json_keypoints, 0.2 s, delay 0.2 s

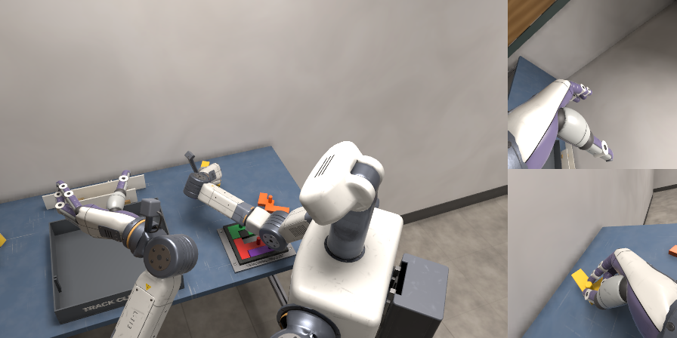R 663 -530 83, 66 -48 -58, -59 -81 0, 2, tips 15 36 125, 15 60 126, 6 44 68, -10 40 60, -21 40 54. L 514 145 634, 67 -74 7, -74 -67 1, 96, tips 15 12 123, 21 -106 124, 4 -106 125, -13 -107 122, -28 -104 102. Camera 7 624 1220, 28 -71 -65, -92 -39 3
{"right": {"points": [583.8, -472.0, 152.2, 669.6, -520.9, 83.1, 656.9, -538.4, 83.2], "thumb": [14.9, 35.6, 124.6], "index": [15.5, 60.2, 125.6], "middle": [6.2, 44.2, 67.7], "ring": [-9.8, 40.0, 59.8], "little": [-21.3, 39.7, 54.4]}, "left": {"points": [433.6, 234.5, 625.8, 470.4, 106.8, 635.0, 556.8, 184.2, 633.7], "thumb": [15.0, 12.0, 123.1], "index": [21.1, -105.6, 124.2], "middle": [4.0, -106.2, 125.3], "ring": [-12.6, -106.9, 121.5], "little": [-28.2, -104.4, 102.2]}}

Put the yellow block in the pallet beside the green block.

{"right": {"points": [583.8, -471.8, 158.9, 669.1, -521.6, 90.0, 657.3, -537.8, 90.0], "thumb": [15.3, 42.6, 122.7], "index": [16.5, 53.0, 123.5], "middle": [6.1, 44.1, 65.6], "ring": [-9.9, 40.6, 59.0], "little": [-21.0, 40.1, 53.8]}, "left": {"points": [433.6, 234.3, 625.8, 470.6, 106.6, 635.0, 556.8, 184.2, 633.6]}}
